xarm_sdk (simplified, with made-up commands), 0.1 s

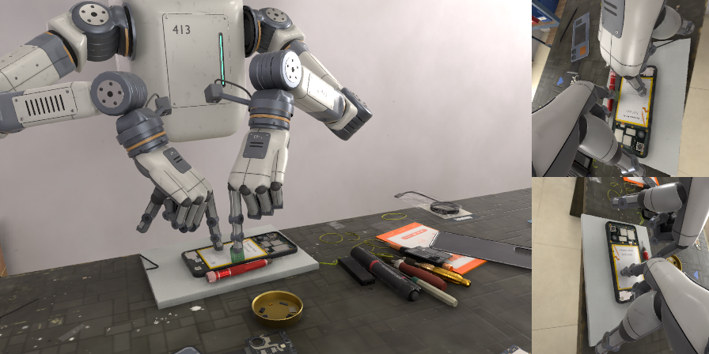R 349 -137 780, -14 -17 -98, 62 75 -22, 71, tips 15 -12 123, 22 107 124, 5 40 64, -10 38 59, -21 38 54. L 395 -29 798, -16 21 -96, -59 76 26, 73, tips 15 12 123, 17 -111 122, 5 -40 64, -10 -37 59, -21 -37 55. Camera 915 -285 1034, -85 44 -28, 47 88 -3
right.set_servo_cartesian([348.5, -137.4, 779.8, -167.4, -0.1, 140.3])
right.set_gripper_position(626)
right.move_thumb(15.0, -12.3, 123.0)
right.move_index(22.3, 107.0, 123.8)
right.move_middle(5.3, 39.7, 64.0)
right.move_ring(-10.0, 37.8, 58.7)
right.move_little(-21.3, 38.0, 54.3)
left.set_servo_cartesian([394.6, -28.9, 797.5, 164.7, 0.3, -142.5])
left.set_gripper_position(644)
left.move_thumb(15.0, 12.3, 123.0)
left.move_index(17.1, -111.1, 121.7)
left.move_middle(5.3, -39.7, 64.0)
left.move_ring(-9.6, -37.4, 58.6)
left.move_little(-21.4, -37.5, 54.9)

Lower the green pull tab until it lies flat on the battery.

right.set_servo_cartesian([348.2, -140.9, 769.9, -164.3, 0.1, 140.0])
right.set_gripper_position(616)
right.move_thumb(14.9, -12.0, 123.1)
right.move_index(21.1, 105.6, 124.2)
right.move_middle(5.3, 39.8, 64.0)
right.move_ring(-10.4, 37.7, 58.4)
right.move_little(-20.3, 37.4, 54.7)
left.set_servo_cartesian([385.2, -28.0, 793.6, 164.1, -0.2, -143.3])
left.set_gripper_position(616)
left.move_thumb(15.1, 12.0, 123.1)
left.move_index(21.1, -105.7, 124.2)
left.move_middle(5.3, -39.8, 64.1)
left.move_ring(-10.4, -38.1, 58.9)
left.move_little(-21.1, -37.6, 54.9)
